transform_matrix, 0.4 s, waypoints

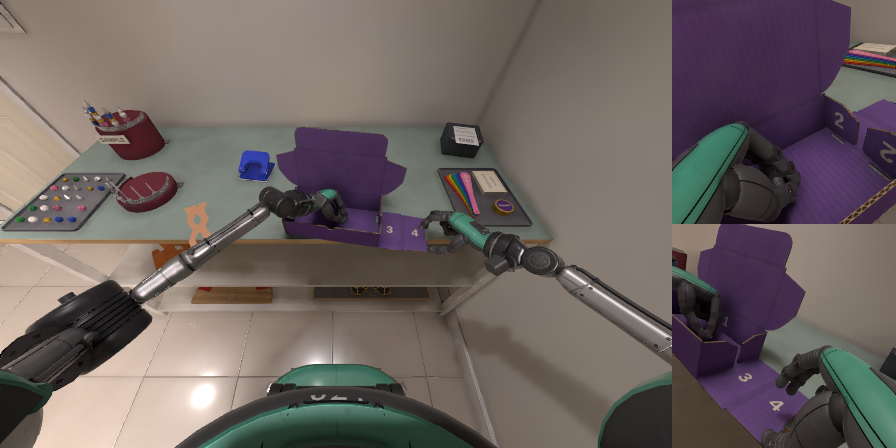R 452 -240 825, 25 47 -85, 88 25 40, 46, tips 15 16 124, 24 77 125, 6 78 126, -10 40 66, -21 39 60. L 535 -16 798, -8 -49 -87, -92 36 -12, 0, tips 16 -41 123, 24 -50 125, 6 -47 121, -10 -41 60, -21 -40 55. Base. Head 0 46. Camera 126 0 1302, 61 0 -79, 0 -100 0
right matrix: -0.396 0.883 0.250 0.452 0.848 0.247 0.469 -0.240 0.353 0.398 -0.847 0.825; gripper: 0.046; thumb: 0.015 0.016 0.124; index: 0.024 0.077 0.125; middle: 0.006 0.078 0.126; ring: -0.010 0.040 0.066; little: -0.021 0.039 0.060
left matrix: -0.374 -0.924 -0.082 0.535 -0.792 0.365 -0.489 -0.016 0.482 -0.118 -0.868 0.798; gripper: 0.000; thumb: 0.016 -0.041 0.123; index: 0.024 -0.050 0.125; middle: 0.006 -0.047 0.121; ring: -0.010 -0.041 0.060; little: -0.021 -0.040 0.055
base: 0.000 0.000 0.000
head: 0.001 0.802

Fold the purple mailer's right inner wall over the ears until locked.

right matrix: -0.667 0.634 0.391 0.412 0.744 0.540 0.394 -0.290 0.039 0.553 -0.832 0.805; thumb: 0.015 0.017 0.124; index: 0.024 0.077 0.126; middle: 0.006 0.077 0.126; ring: -0.011 0.040 0.066; little: -0.021 0.038 0.060
left matrix: -0.365 -0.925 -0.100 0.531 -0.797 0.367 -0.481 -0.016 0.482 -0.096 -0.871 0.783; thumb: 0.017 -0.045 0.122; index: 0.024 -0.048 0.124; middle: 0.006 -0.049 0.124; ring: -0.010 -0.041 0.061; little: -0.021 -0.041 0.054
head: 0.001 0.801
